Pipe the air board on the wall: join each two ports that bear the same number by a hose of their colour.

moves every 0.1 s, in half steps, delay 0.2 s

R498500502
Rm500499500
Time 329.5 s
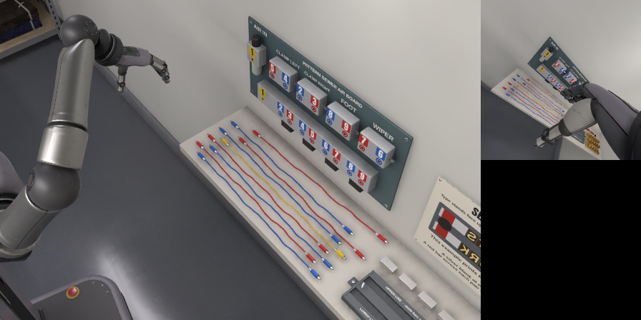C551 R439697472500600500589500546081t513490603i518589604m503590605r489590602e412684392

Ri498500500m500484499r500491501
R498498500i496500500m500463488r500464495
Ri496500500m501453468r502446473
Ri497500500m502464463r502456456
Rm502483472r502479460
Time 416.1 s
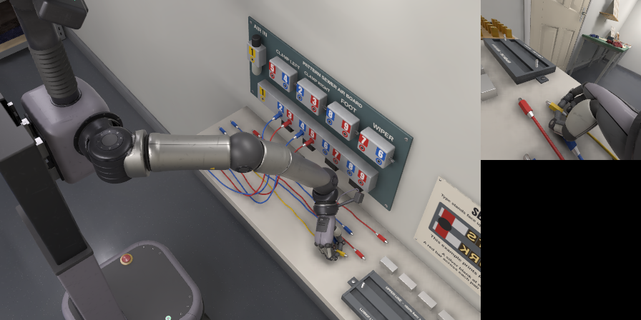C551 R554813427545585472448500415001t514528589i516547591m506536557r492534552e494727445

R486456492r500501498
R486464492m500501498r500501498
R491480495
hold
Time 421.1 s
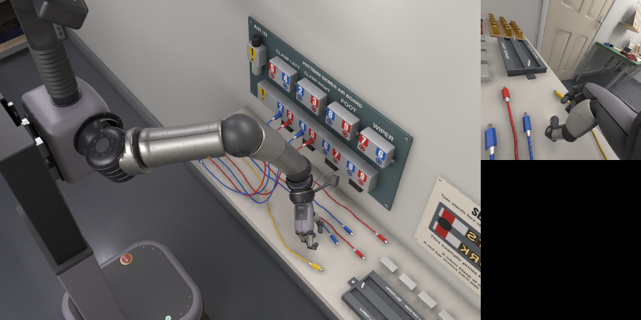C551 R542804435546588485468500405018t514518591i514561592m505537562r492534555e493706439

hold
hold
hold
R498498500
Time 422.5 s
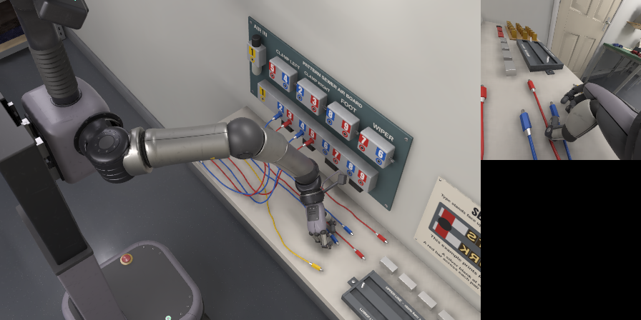C551 R551811438551585485473500404018t514518591i514561592m505537562r492534555e494717446

R503502504502500500500
R500500502
hold
Rt501505500i501495500
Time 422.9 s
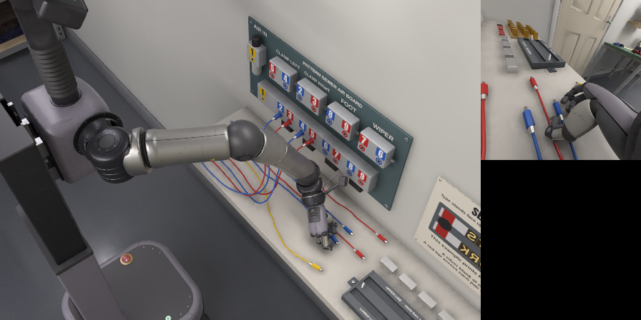C551 R552813438551585486473500404018t514518591i514561591m505537562r492534555e494719447

hold
Ri500495500
Ri500495500
Ri500495500
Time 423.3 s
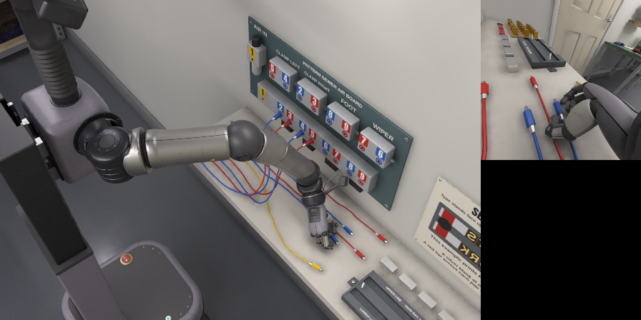C551 R552813439551585486473501404013t515521591i515557592m505537562r492534555e494719447

Rt500502500i501495500
Rt500503500i501495500
Rt499504500i500495500
Rt499500499i500499499
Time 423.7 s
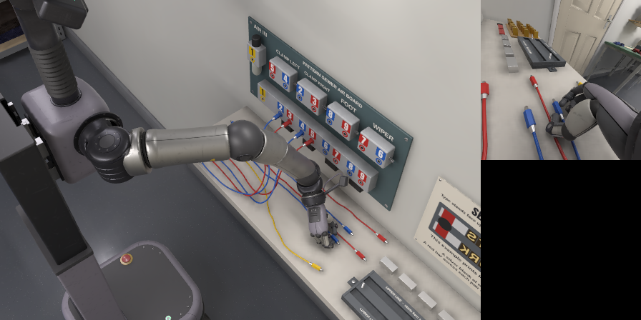C551 R552813439551585486473501404009t515523591i515552592m505537562r492534555e494719447

Rt500509496i501491495m500500499r500500499
Rt502518490i504484489m500500497r500500497
Rt503523487i505480486
Rm500500497
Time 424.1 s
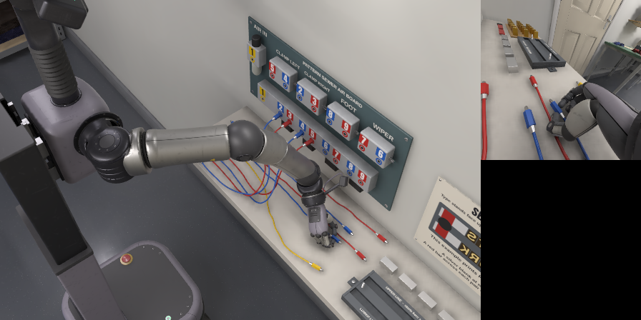C551 R552813439551585486473501404003t515526590i516547590m505537562r492534555e494719447

Rt502521488m500500497r500500498
R498492500r500500498
R498480498t502521487m500500497r500500498
R493466493
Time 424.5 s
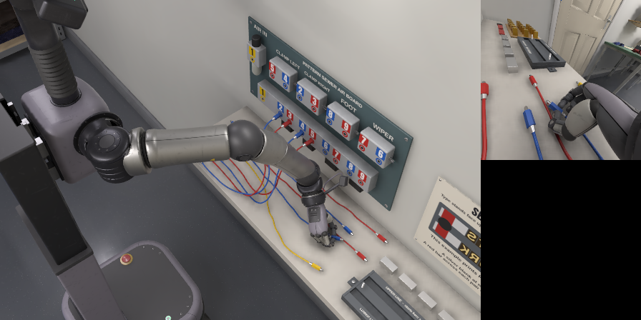C551 R552813439551585486473501404001t515528590i516547591m505537558r492534552e494719447

R486456488t503517489i504484489m500500498r500500498
R482460489t502512492i503488492m500500498
R486474492t502508495i502491495m500500498r500501498
Rm500500498r500501498
